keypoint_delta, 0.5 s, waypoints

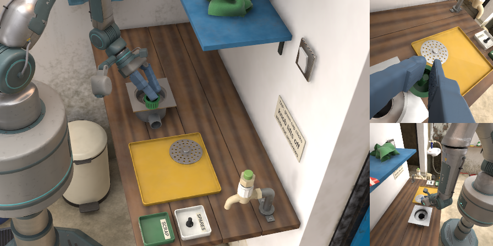R -45 1189 1309, 64 65 -40, -50 -3 -86, 10. Camera 2176, 3 71 71, 100 -5 0

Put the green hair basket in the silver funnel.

R490513584494501493505502510
